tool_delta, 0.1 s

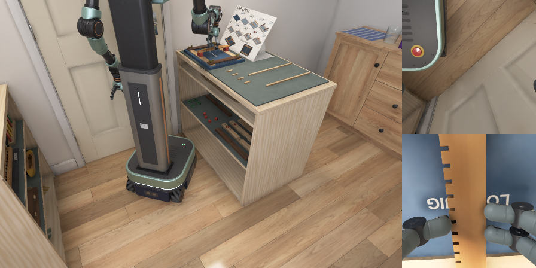R 87 611 1721, -1 100 1, -49 -1 87, 28, tips 0 -24 130, 12 21 131, -12 21 131. L -533 871 1454, -6 100 1, -96 -6 29, 126, tips 0 75 145, 12 -74 147, -12 -74 147. Base. Camera 1480, 0 62 78, 100 0 0

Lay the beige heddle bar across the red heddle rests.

R500500500500500500510t500494500i500506500m500506500 L500500500 B500500500
